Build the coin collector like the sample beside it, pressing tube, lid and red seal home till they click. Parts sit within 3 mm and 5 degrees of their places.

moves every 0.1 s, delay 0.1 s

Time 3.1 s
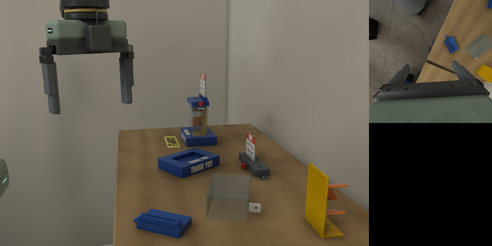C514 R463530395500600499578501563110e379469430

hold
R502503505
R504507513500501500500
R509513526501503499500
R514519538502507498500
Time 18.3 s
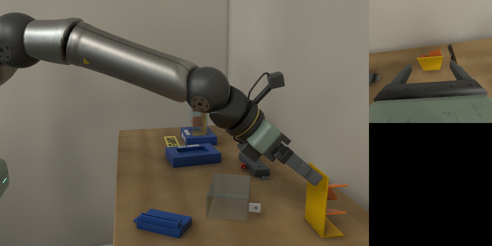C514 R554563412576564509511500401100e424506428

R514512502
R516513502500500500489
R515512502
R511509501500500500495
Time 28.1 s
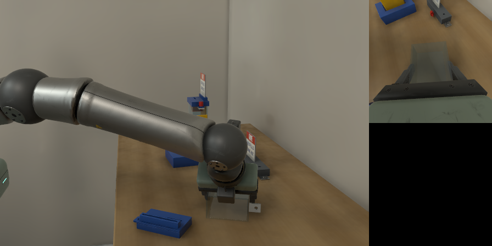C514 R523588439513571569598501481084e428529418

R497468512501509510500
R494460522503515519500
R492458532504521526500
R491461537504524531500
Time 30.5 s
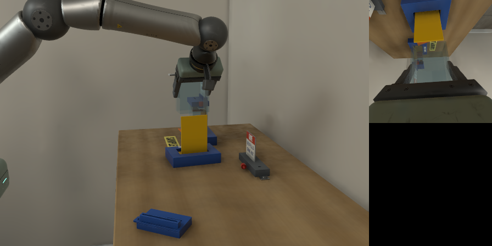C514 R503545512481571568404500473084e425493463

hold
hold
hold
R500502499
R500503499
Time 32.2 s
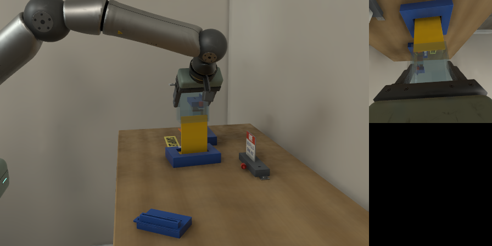C514 R503552512481571568404500474084e425494462

hold
hold
hold
R500504500
R500508500
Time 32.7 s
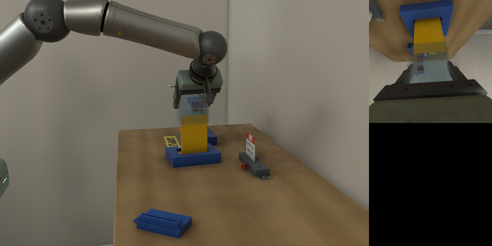C514 R503553512481571568404500474084e425494462

R500514500
R500518500
R500520500
R500519499
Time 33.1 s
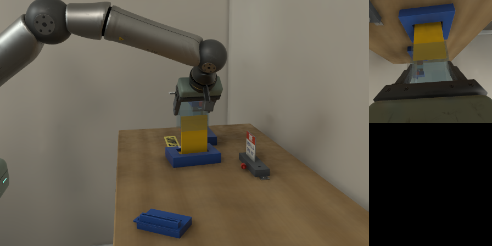C514 R503560512481571568404500474084e427496462

R499519499
R499518500
R500517500
R500515500
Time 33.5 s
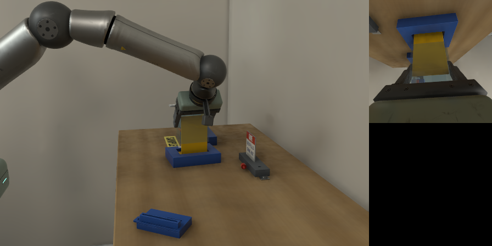C514 R503568512481571568404500474084e428499462

R500511500
R500506500
hold
R500501500500499500500
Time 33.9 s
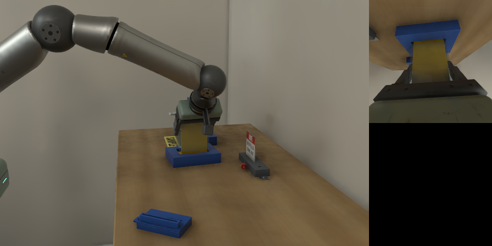C514 R503572512481571568404500474084e429500461

hold
hold
hold
R500501500e500501496
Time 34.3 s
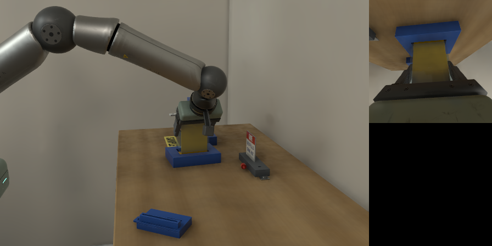C514 R503573512481571568404500473084e430500462

R500503500
R500504499
R500504500
R500505500
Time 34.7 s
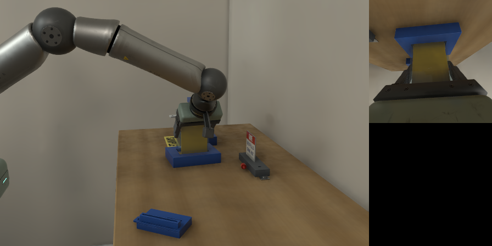C514 R503574512481571568404500473084e430501460

R500506500
R500505500
R500504500
R500505499
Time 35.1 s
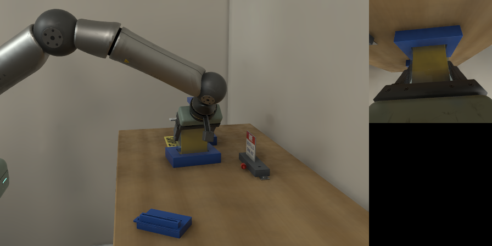C514 R503576512481570569404500473084e431502460

R500507500
R500509500
R500512500
R500514500
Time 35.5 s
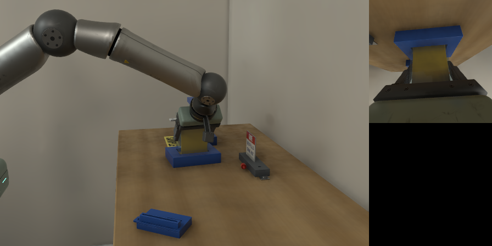C514 R503576512481570569404500473084e431502460

R500515499
R500518499
R500520499
R501501500
hold
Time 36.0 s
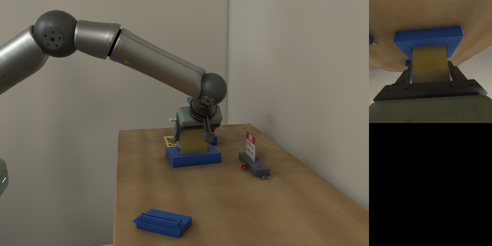C514 R503576512481570569404500473084e431502460

hold
hold
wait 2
R500500500500500500500
hold
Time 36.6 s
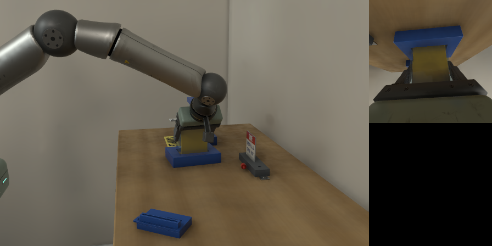C514 R503576512481570569404500473084e431502460

hold
hold
R500500500500500500514
hold
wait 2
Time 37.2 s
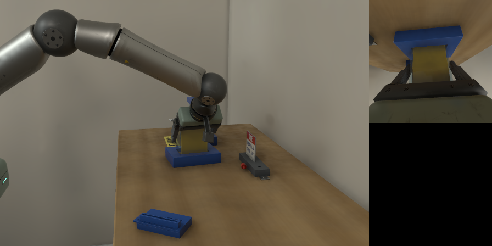C514 R503576512481570569404500473098e431502460

R501499499
R502494493
R503487484
R505478474499500499500
R505473466498500497500
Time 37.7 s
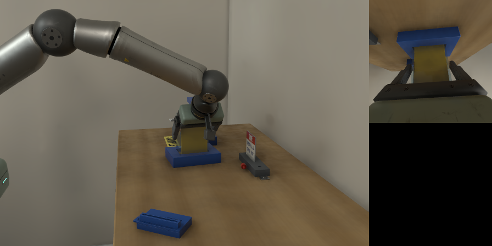C514 R504573509481570569404500473098e430502459

R499480455493497489500
R492492445488494481495
R486500440484491475500
R483506437481489474489
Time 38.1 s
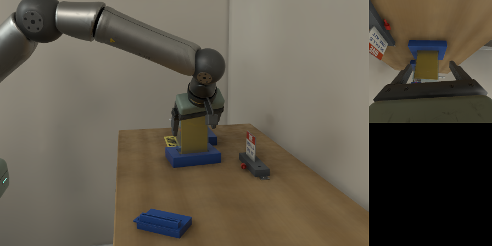C514 R503565486494581558408517466093e418487453

R482509436478488474500
R481510436475487475500
R480511436473486477500
R480513437471486479500
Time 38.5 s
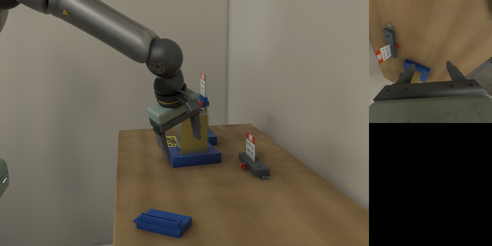C514 R495569457521594528428534440082e400473451

R481514437470486482500
R482514439469486484500
R484515444471488487500
R488515453475491490500
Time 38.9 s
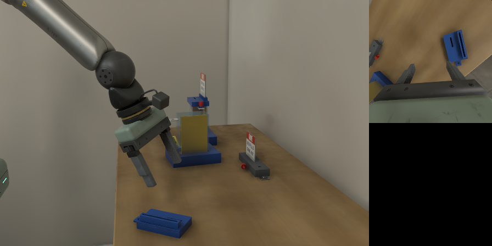C514 R486576429545589493452518414082e391468452

R494513468482494494500
R499510482490497497500
R501506492496499499500
hold
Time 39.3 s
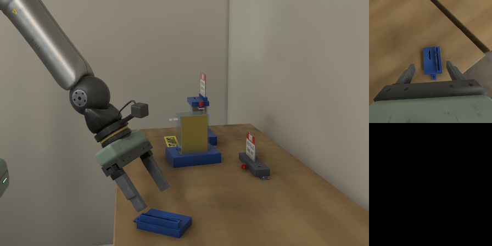C514 R484581417553582478460501408082e393469453

hold
hold
R503504498499501500500
R506509497
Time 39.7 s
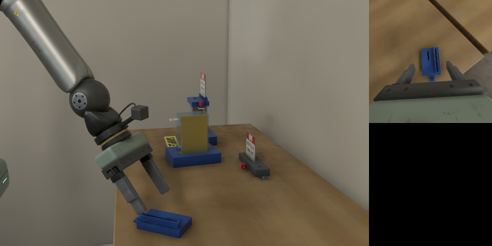C514 R484581417553582478460501408082e394469454

R509514497
R510517495500500500488
R511516495
R509513496500500500489
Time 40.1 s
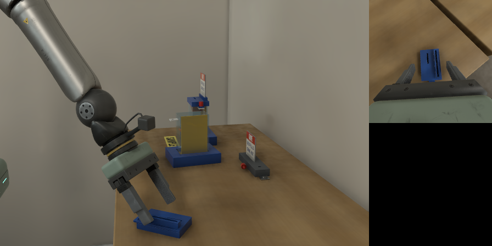C514 R489587415553582477459500409070e402473452

R505509498
R503505499
R502502499
hold
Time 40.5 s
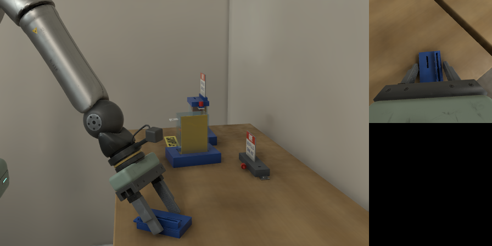C514 R491591414553582477459500409066e404475451

hold
R499500500500500500460
R500500500500500500460
R500500500500500500460
R500500500500500500490
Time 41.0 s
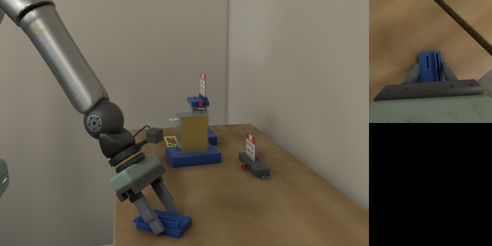C514 R491591414553582477459500409056e404475451

R500500500500500500490
R500500500500500500490
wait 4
R500490502
R501479507500499501500
R504470524500495501500
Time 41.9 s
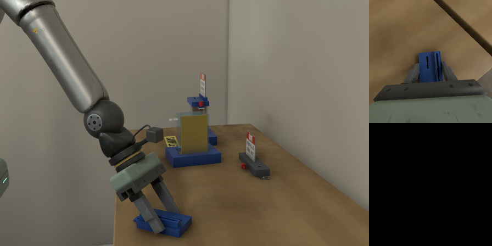C514 R491588415553582477460500409056e402473453

R508466541500492501500
R509466552500490501500
R510469557500488501500
R510472559501487501500
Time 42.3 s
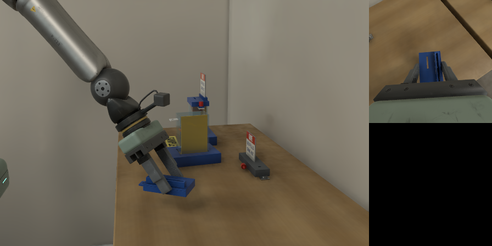C514 R494573433554582484472499404056e393467461

R510475560501487501500
R510477560500488500500
R511478562500488500500
R511480562501487500500
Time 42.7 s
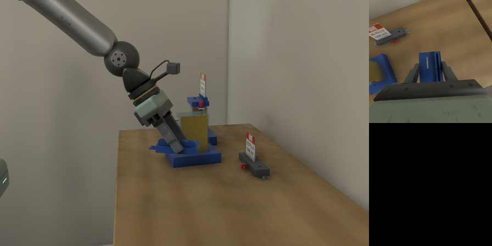C514 R498562460556583494491500400056e389465467

R511482562501486499500
R511483563500487499500
R510486563500487499500
R510491561500487499500e510506507
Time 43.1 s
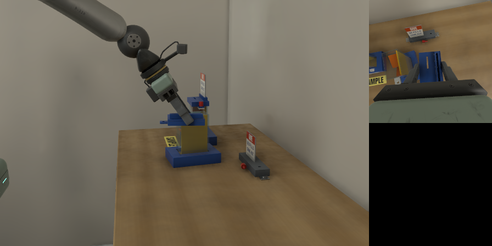C514 R503554489556583506511500401056e390466472

R509495554501489498500
R506502537501492499500
R503507521500496499500
R502506508500498499500
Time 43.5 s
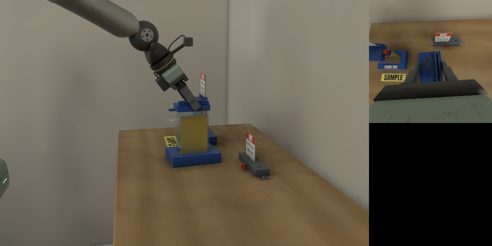C514 R506553509556582515525500403056e395469475

hold
R500500499
hold
hold
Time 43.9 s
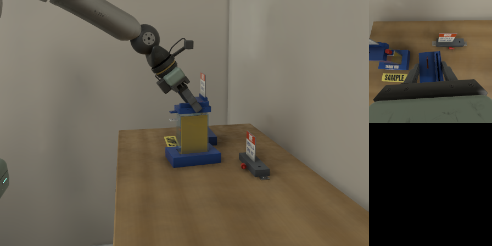C514 R506555510556581515527500404056e395469475

R500501500
R500503500
R499505500
R499505500501500501500
R500505500
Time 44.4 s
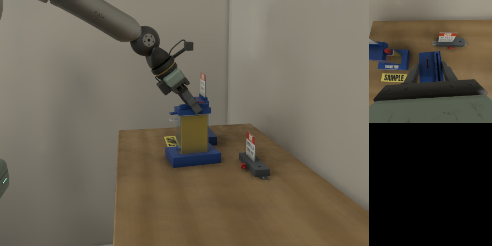C514 R506556510556581515527500404056e396469475

R500505500500500500500
R500505500
R500505500
R500505500
